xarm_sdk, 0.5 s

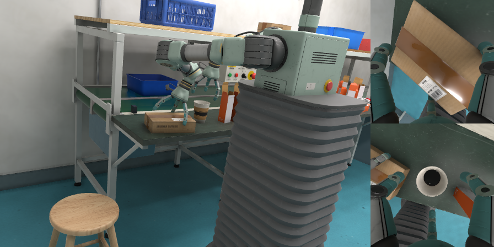R 580 -28 947, 20 7 -98, -18 -98 -11, 122, tips 0 -69 147, 60 34 147, -60 34 147. L 537 205 847, 7 38 -92, 78 -60 -19, 142, tips 0 97 138, 77 -44 142, -79 -49 140. Camera -662 987 1256, 77 -56 -29, -56 -82 12
right.set_servo_cartesian([580.4, -27.8, 946.9, -173.7, -10.5, -11.4])
right.set_gripper_position(731)
right.move_thumb(0.0, -69.4, 146.7)
right.move_index(59.8, 34.5, 146.8)
right.move_middle(-59.7, 34.5, 146.8)
left.set_servo_cartesian([536.9, 205.2, 846.8, -168.5, -19.8, 48.7])
left.set_gripper_position(850)
left.move_thumb(0.0, 96.8, 137.8)
left.move_index(77.2, -44.2, 142.0)
left.move_middle(-79.3, -49.3, 139.8)

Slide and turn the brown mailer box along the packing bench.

right.set_servo_cartesian([580.5, -27.6, 946.9, -173.7, -10.5, -11.4])
right.set_gripper_position(734)
right.move_index(60.0, 34.6, 146.3)
right.move_middle(-60.0, 34.6, 146.3)
left.set_servo_cartesian([534.5, 204.9, 846.3, -168.5, -19.8, 50.6])
left.move_thumb(0.0, 101.8, 133.8)
left.move_index(78.4, -45.6, 142.2)
left.move_middle(-84.4, -52.3, 135.9)
